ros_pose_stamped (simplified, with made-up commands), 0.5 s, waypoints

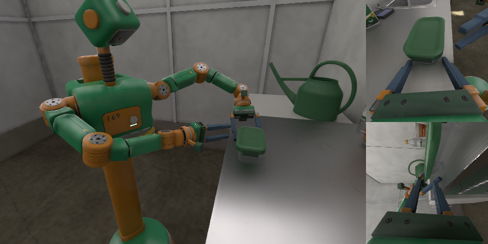R 338 301 973, 23 97 -10, -7 -9 -99, 31. L 372 386 931, 64 -54 -54, -66 -75 -3, 80. Camera 757 -179 1307, -74 52 -43, 58 81 -3
right_pose: {position: {x: 0.3385, y: 0.3014, z: 0.9735}, orientation: {x: -0.734, y: 0.107, z: -0.062, w: 0.668}}
right_gripper: {position: 0.0310}
left_pose: {position: {x: 0.3722, y: 0.3863, z: 0.9311}, orientation: {x: 0.820, y: -0.314, z: 0.453, w: 0.157}}
left_gripper: {position: 0.0800}

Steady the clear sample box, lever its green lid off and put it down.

right_pose: {position: {x: 0.3546, y: 0.3190, z: 0.9684}, orientation: {x: -0.732, y: 0.109, z: -0.065, w: 0.670}}
left_pose: {position: {x: 0.3922, y: 0.3705, z: 0.9291}, orientation: {x: 0.819, y: -0.311, z: 0.455, w: 0.157}}
left_gripper: {position: 0.0550}
